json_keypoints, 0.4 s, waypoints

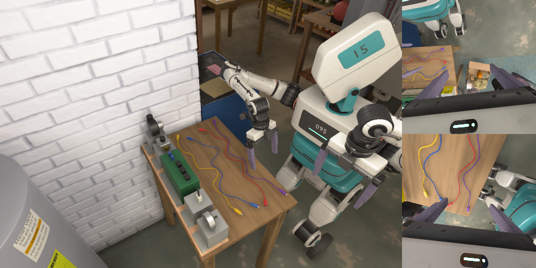R 339 -98 136, -2 26 -97, -100 -8 0, 128. L 390 215 344, 0 0 -100, 0 100 0, 128. Base. Camera 935 356 994, -38 -61 -70, -83 56 -5
{"right": {"points": [341.3, -129.1, 251.8, 412.5, -92.3, 135.8, 265.0, -104.6, 135.9]}, "left": {"points": [390.5, 214.8, 463.8, 390.4, 288.8, 343.8, 390.4, 140.8, 343.8]}, "base": [0.0, 0.0, 0.000]}

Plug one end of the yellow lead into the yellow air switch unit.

{"right": {"points": [376.0, -117.0, 246.7, 426.1, -80.9, 130.5, 318.6, -92.1, 131.0]}, "left": {"points": [390.4, 214.7, 463.9, 390.4, 288.7, 343.9, 390.3, 140.7, 343.8]}, "base": [-0.2, 0.0, 0.000]}
